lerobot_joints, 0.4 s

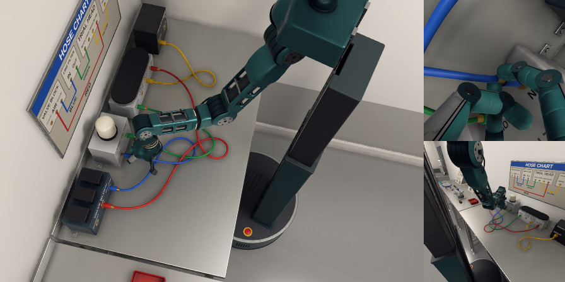R joints -45 23 78 9 -109 31, 424 336 51, 45 20 -87, 85 22 48, 19, tips 0 29 105, 11 6 150, -11 6 150. Torso joints 837. Base. Camera -40 755 1440, 16 -40 -90, -88 -47 5
{"j1.pos": -45.4, "j2.pos": 23.0, "j3.pos": 78.0, "j4.pos": 9.4, "j5.pos": -108.5, "j6.pos": 30.9, "grip.pos": 13, "thumb_x.pos": 0.0, "thumb_y.pos": 29.2, "thumb_z.pos": 104.7, "index_x.pos": 10.8, "index_y.pos": 6.3, "index_z.pos": 150.0, "middle_x.pos": -10.6, "middle_y.pos": 6.1, "middle_z.pos": 150.4, "t1.pos": 836.6, "forward.pos": 0.0, "left.pos": 0.0, "turn_left.pos": 0.0}

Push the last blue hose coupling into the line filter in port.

{"j1.pos": -44.9, "j2.pos": 24.4, "j3.pos": 75.7, "j4.pos": 9.2, "j5.pos": -107.4, "j6.pos": 30.2, "grip.pos": 3, "thumb_x.pos": 0.0, "thumb_y.pos": 29.3, "thumb_z.pos": 104.6, "index_x.pos": -4.8, "index_y.pos": -3.0, "index_z.pos": 139.9, "middle_x.pos": 5.4, "middle_y.pos": -3.3, "middle_z.pos": 140.0, "t1.pos": 836.6, "forward.pos": 0.0, "left.pos": 0.0, "turn_left.pos": 0.0}
